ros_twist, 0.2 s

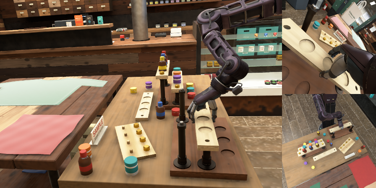R 367 103 105, 1 -2 -100, 98 21 0, 53, tips 13 6 105, 20 72 106, 4 71 106, -9 36 47, -18 35 43. Base. Camera 297 849 477, 34 -87 -34, -94 -34 -7

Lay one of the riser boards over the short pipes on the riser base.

twist: {linear: {x: 0.000, y: 0.000, z: 0.000}, angular: {x: 0.00, y: 0.00, z: 0.00}}
gripper: {position: 0.059}
thumb: {thumb_x: -0.005, thumb_y: -0.025, thumb_z: 0.000}
index: {index_x: -0.001, index_y: 0.023, index_z: 0.001}
middle: {middle_x: 0.001, middle_y: 0.028, middle_z: 0.001}
ring: {ring_x: 0.000, ring_y: 0.000, ring_z: 0.000}
little: {little_x: 0.000, little_y: 0.000, little_z: 0.000}
cmd_vel: {linear: {x: 0.000, y: 0.000}, angular: {z: 0.00}}
